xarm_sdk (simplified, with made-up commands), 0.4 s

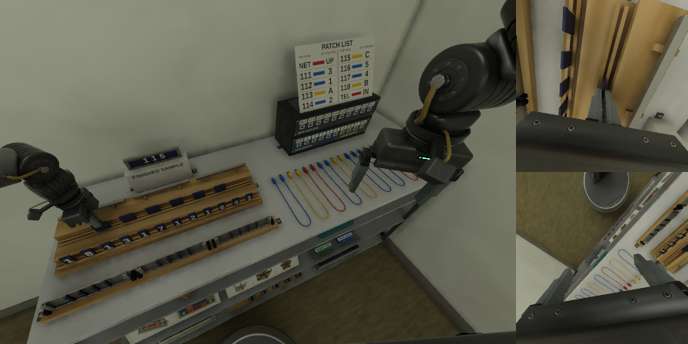R 350 -263 405, 0 0 -100, 30 95 0, 110. L 506 516 93, 0 0 -100, 94 34 0, 4. Camera 130 -5 709, 68 -4 -73, -6 -100 0
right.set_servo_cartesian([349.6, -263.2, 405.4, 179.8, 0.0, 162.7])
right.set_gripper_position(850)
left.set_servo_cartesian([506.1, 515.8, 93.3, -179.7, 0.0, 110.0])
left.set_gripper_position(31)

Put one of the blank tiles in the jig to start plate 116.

left.set_servo_cartesian([498.0, 516.6, 116.2, -179.9, 0.0, 109.9])
left.set_gripper_position(3)
